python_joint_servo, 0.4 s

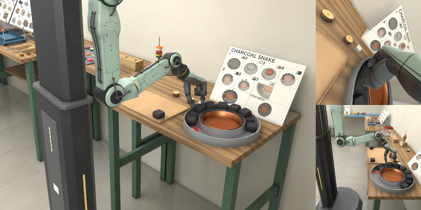R joints -2 -5 114 -17 -70 -7, 543 -46 71, 2 -34 -94, 100 4 1, 30, tips 19 23 149, 19 90 150, 8 54 76, -13 52 68. Torso joints 765. Base. Camera -647 -1196 836, 57 70 -43, 78 -63 3
arm.servo_j([-0.030, -0.090, 1.983, -0.292, -1.224, -0.122])
arm.gripper.move(0.030)
arm.move_thumb(0.019, 0.023, 0.149)
arm.move_index(0.019, 0.090, 0.150)
arm.move_middle(0.008, 0.054, 0.076)
arm.move_ring(-0.013, 0.052, 0.068)
torso.move(0.765)
base.move(0.000, 0.000, 0.000)

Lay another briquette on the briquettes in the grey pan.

arm.servo_j([-0.142, -0.113, 2.079, -0.342, -1.332, -0.019])
arm.gripper.move(0.031)
arm.move_thumb(0.019, 0.022, 0.149)
arm.move_middle(0.008, 0.053, 0.086)
arm.move_ring(-0.013, 0.048, 0.077)
